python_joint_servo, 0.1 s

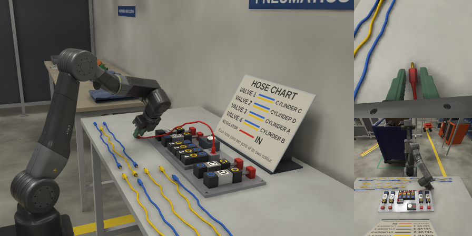R joints -23 32 72 40 78 84, 503 285 24, -22 59 -78, 94 35 -1, 24. Torso joints 282. Base. Camera 69 -1106 551, 39 87 -30, 92 -40 2
arm.servo_j([-0.401, 0.556, 1.253, 0.694, 1.359, 1.458])
arm.gripper.move(0.024)
torso.move(0.282)
base.move(0.000, 0.000, 0.000)

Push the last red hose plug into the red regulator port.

arm.servo_j([-0.402, 0.561, 1.260, 0.696, 1.349, 1.450])
